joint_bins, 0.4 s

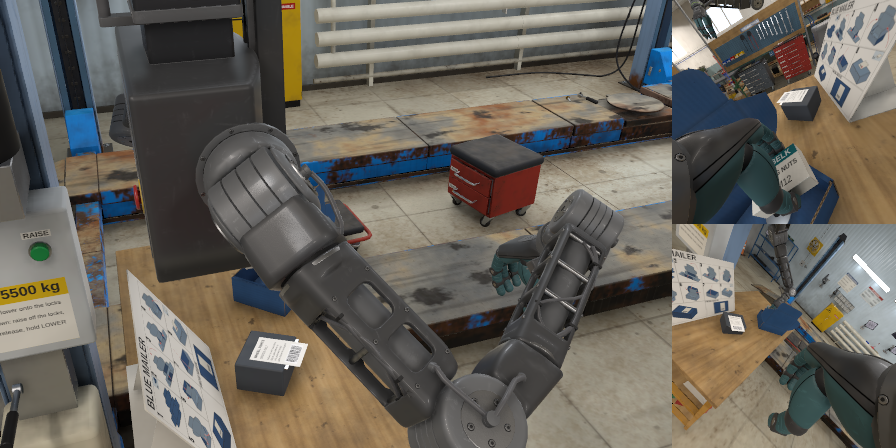R joints 34 46 -35 109 87 -83 -59, 462 -168 1238, 11 3 -99, -16 99 1, 43, tips 15 18 124, 21 75 125, 4 76 125, -13 76 122. L joints -42 51 14 79 103 -71 -112, 164 518 948, -13 -6 -99, -28 96 -2, 50, tips 14 -13 124, 21 -77 125, 4 -78 126, -12 -78 122. Torso joints 651. Base. Camera -95 -887 1879, 28 82 -51, 95 -32 1

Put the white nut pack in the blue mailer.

127 128 128 128 128 129 127 113 128 128 128 128 128 128 128 128 128 128 128 128 179 129 118 77 132 135 126 92 129 128 128 128 128 128 128 128 128 128 128 128 130 128 128 128
